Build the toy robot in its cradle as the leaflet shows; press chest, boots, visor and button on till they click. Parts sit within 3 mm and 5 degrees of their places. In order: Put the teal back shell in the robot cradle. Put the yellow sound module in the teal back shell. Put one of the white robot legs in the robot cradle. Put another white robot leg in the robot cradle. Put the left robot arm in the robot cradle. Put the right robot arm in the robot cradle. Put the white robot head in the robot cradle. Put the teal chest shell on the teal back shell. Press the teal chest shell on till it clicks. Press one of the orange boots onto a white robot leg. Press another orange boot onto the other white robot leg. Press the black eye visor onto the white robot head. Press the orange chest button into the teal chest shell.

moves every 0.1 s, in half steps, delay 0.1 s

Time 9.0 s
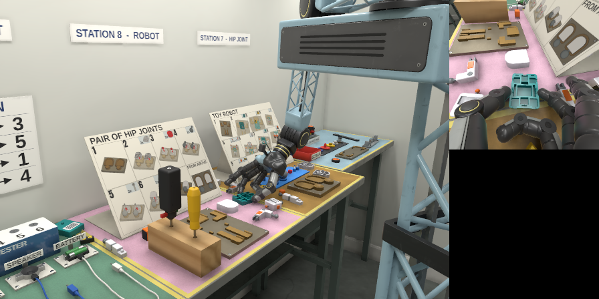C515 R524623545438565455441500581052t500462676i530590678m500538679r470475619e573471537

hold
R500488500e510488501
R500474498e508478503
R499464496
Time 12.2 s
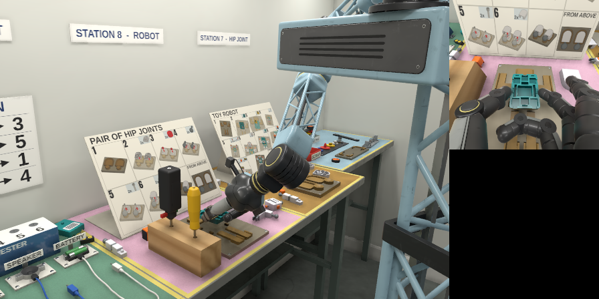C515 R497615486441565549564501577052t500463676i530590678m500538679r470475619e579499533

R500504500502500500500
R500500500
hold
hold
R500504500
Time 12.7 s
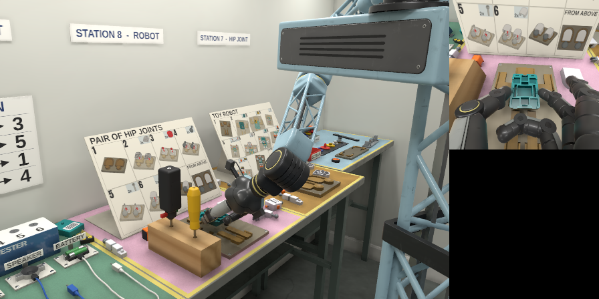C515 R497616486441564549564500577052t500463676i530590678m500538679r470475619e578500533

R500508500500502500500
R500510500500504500500
R500510498
R500510498502504500500
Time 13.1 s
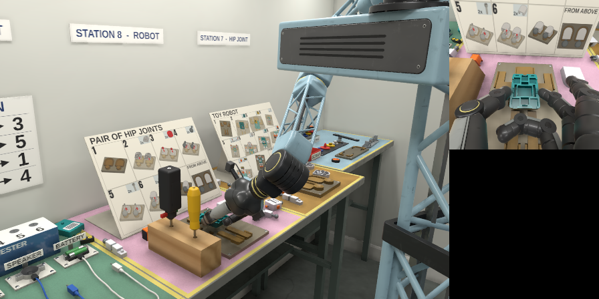C515 R497617486442564550566500575052t500463676i530590678m500538679r470475619e578502532

R500510500
R498510500
R500510500
R500508498
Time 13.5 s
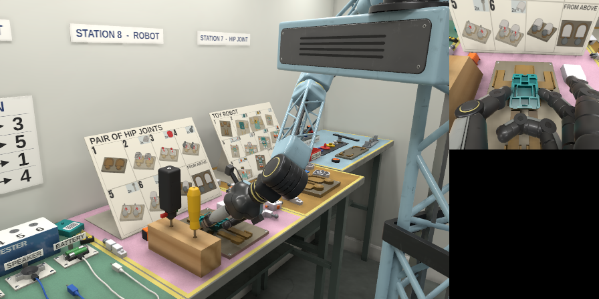C515 R497620486443564552567499574052t500463676i530590678m500538679r470475619e578505531

R500508498
R500506500
hold
hold
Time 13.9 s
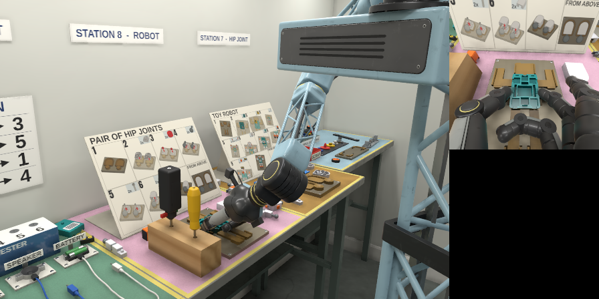C515 R497621486443564552567499574052t500463676i530590678m500538679r470475619e577506531

Rt500498500m500502500
Rt500486500m500508500
Rt500480499m500510500
Rt500482499
